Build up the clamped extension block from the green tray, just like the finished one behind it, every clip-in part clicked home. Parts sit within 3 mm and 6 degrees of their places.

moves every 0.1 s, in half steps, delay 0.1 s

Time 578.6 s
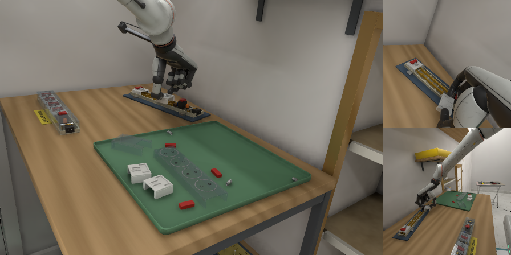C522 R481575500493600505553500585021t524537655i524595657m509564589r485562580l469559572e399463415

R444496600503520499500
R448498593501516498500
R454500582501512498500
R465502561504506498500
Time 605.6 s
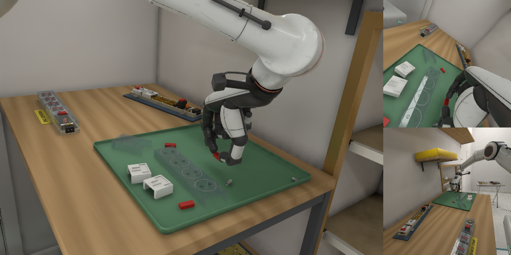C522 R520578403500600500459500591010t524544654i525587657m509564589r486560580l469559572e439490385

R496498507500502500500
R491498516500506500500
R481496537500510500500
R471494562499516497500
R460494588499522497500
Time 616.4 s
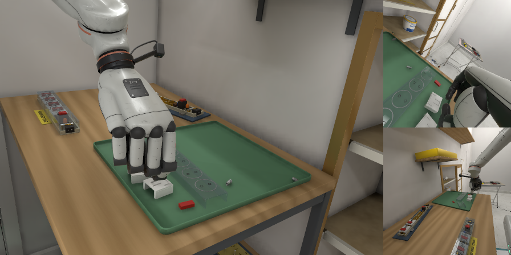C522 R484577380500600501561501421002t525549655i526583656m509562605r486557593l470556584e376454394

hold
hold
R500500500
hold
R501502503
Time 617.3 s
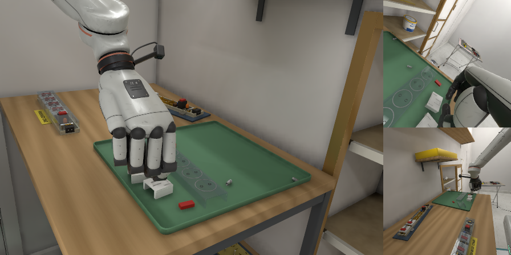C522 R484578380500600500561500421002t525549655i526583656m509562605r486557593l470556584e377454394

R519512511
R519518511
R512518507
R505514503
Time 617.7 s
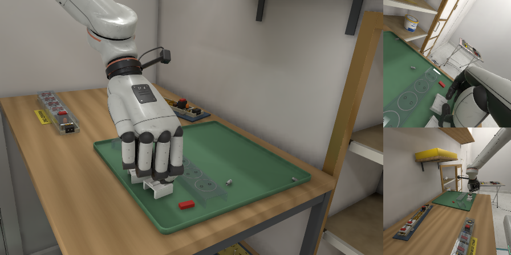C522 R488581382500600500561500421002t525549655i526583656m509562605r486557593l470556584e382455395

R500512500
R498512499
R498510499
hold
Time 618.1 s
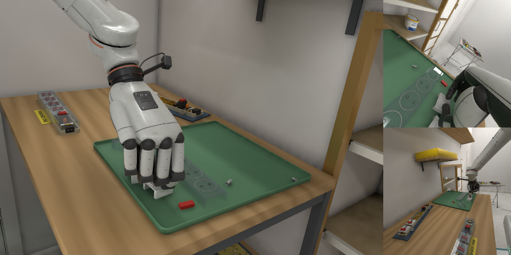C522 R488584383500600500561500421002t525549655i526583656m509562605r486557593l470556584e384456395

hold
Rt500503500i500498501
Rt500505500i500496501
R500498500t500505500i500495500
Rt500499500i500498500
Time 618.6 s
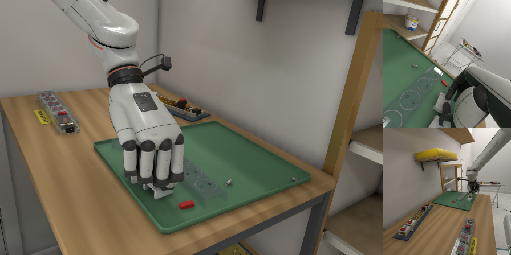C522 R488583383500600501561500421000t524552655i526581658m509562605r486557593l470556584e384456395

R500496500t501504497i501495497m500500499r500500499l501500499
R498492499t501509495i502491494m500500496r500500496l501500496
R498484499t501513493i502488492m500500495
R498478499i502488493m500500495r500500496l501501496
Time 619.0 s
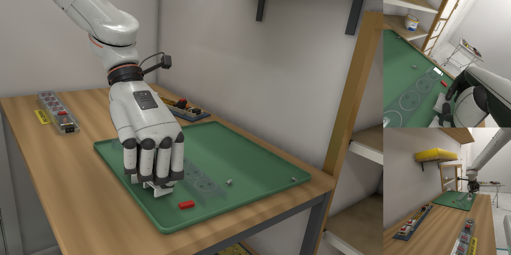C522 R488582382500600500561500421000t524551655i526581657m509562601r486557590l470556581e383455395

R500472500t502514493m500500495r500500496l501501496
R500468500m500500496r500500496
R500468500m500500496r500501496l500501497
R500472500m500500496r499501496l500501497
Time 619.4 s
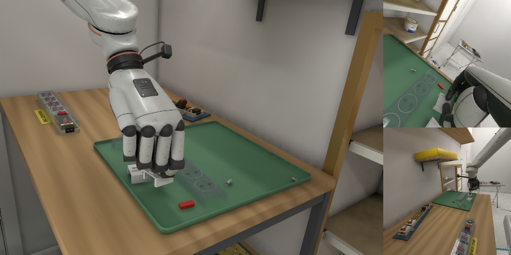C522 R488576382500600500561500421000t524551655i526581657m509562596r487557585l470557577e379455394

R500482500m500500496r499501496l500501497
Rm500501496r499501497l500501497
hold
Rm500502498r500502498l500501498
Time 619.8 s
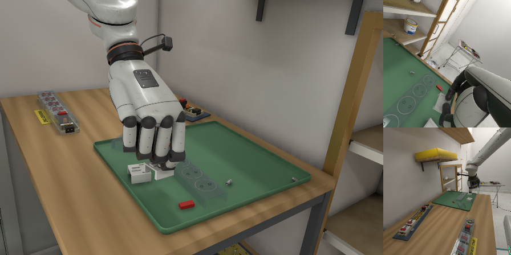C522 R488574382500600500561500421000t524551655i526581657m510563590r486558581l469559573e378455394

R499500502
R501500510500498500500
R502500520500494500500m500500499r499502499
R507500543500486500500
R510500566503480499500
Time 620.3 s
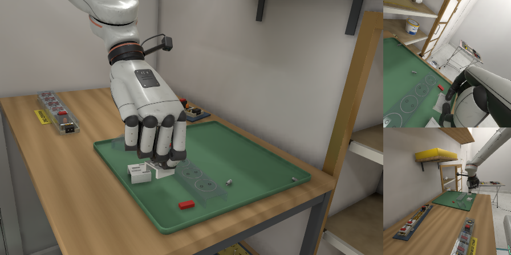C522 R489574386500600500563500423000t524551655i526581657m510564589r486560579l469560572e378455395

R514500587504474500500
R517500602506468501500
R518502612506466501500
R519502615506464501500
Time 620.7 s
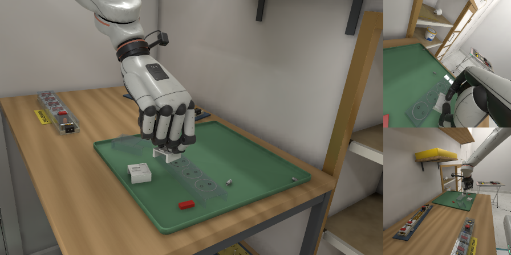C522 R492574406499600502578502437000t524551655i526581657m510564589r485561579l469560572e381455397

R519500618506464501500
R518502612508466502500
R517508602508468502500
R516514588506472501500
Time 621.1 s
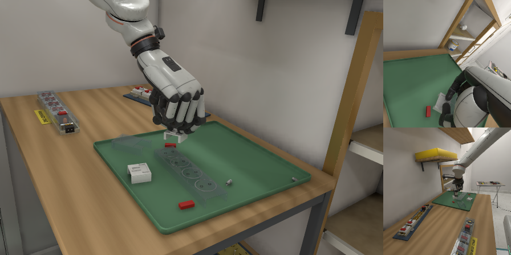C522 R496575428497600504590504457000t524551655i526581657m510564589r485561579l469560572e385456400

R511518564506480501500
R506522541504488500500
R502520520
R499516506503498499500
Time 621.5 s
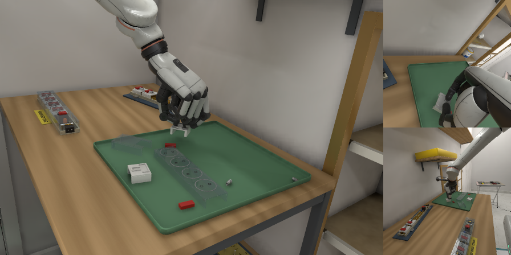C522 R498579443494600505596507472000t524551655i526581657m510564589r485561579l469560572e392458405

hold
R499500497503500499500
R499498497
hold
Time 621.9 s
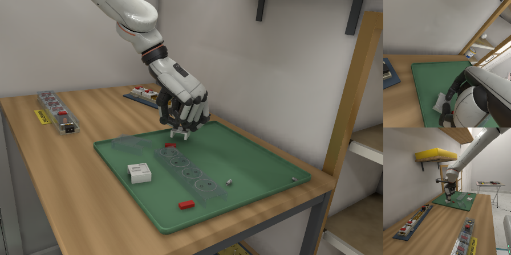C522 R498581444495600506596507472000t524551655i526581657m510564589r485561579l469560572e392458405

hold
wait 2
R498496499
hold
hold
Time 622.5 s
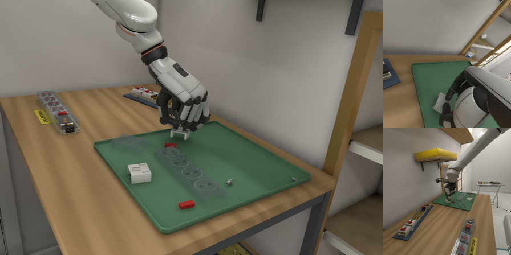C522 R498581444495600506596507472000t524551655i526581657m510564589r485561579l469560572e392458405

hold
R498506499
R498512499
R498514499
R501508498
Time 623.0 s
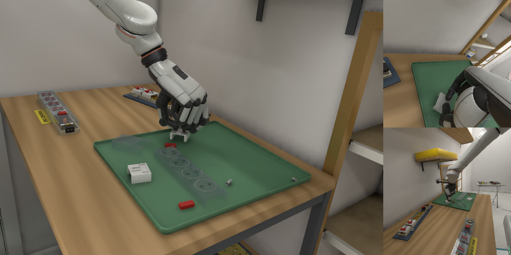C522 R498583444495600506596507472000t524551655i526581657m510564589r485561579l469560572e393459405

R501504498
R498502499
hold
hold
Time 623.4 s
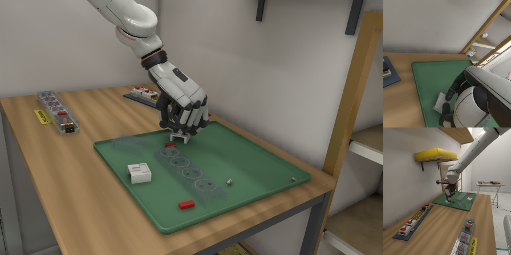C522 R498583444495600506596507472000t524551655i526581657m510564589r485561579l469560572e393459406

R498500499t501511495i502491496
Rt500504499i500497499
Rt500499500i500501500
R498498499t500498500
R498494499t500497500i500503500
R500488500t500496500i499504500m500499502r500499501l500499501
R500482500t500498500m500499508r500500505l501498505
R498478499m500499508r500498505l500498504
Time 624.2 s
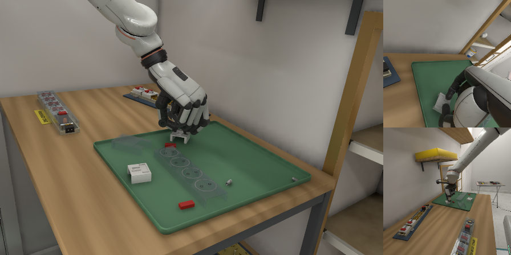C522 R498582444495600506596507472005t524548655i525584657m510563590r485560580l469559573e392458405

R498476499m499500509r500498509l501498507
R498476499m499500503r500499506l500499505
R498482499m500500503r500500505l500500504
Rt500500499m500500503r500500503l501500502
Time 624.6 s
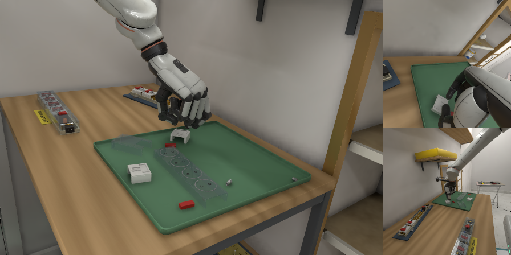C522 R498577444495600507596507472005t524548655i525586657m509562599r486558589l469556581e390458404

Rr500500503l501500502
Rm500500503r500499502l501500502
Rt500497500i500502499m500500503r500499502l501500502
R499500497498498499500t500492500i499508499m500500503l501499501
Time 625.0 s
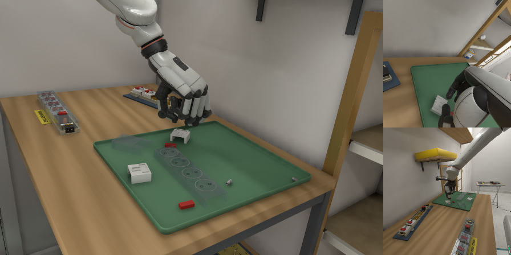C522 R498577444495600506596507472005t524548654i525586657m509562602r486558592l469556583e390458404

R498502496496498495500t499487501i498513500l501499501
R496504495494496494500
R496504495494496494500t499494500
R497504494494496494500
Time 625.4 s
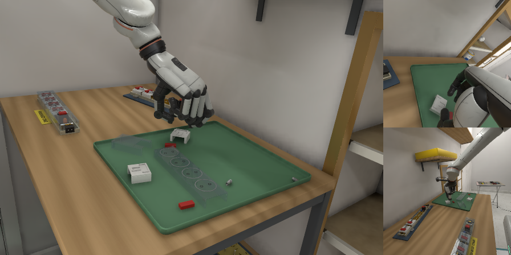C522 R498578443498600503597503474024t523535655i523599657m509562605r486557594l470555584e389458404

R496504495494498494500
hold
hold
hold
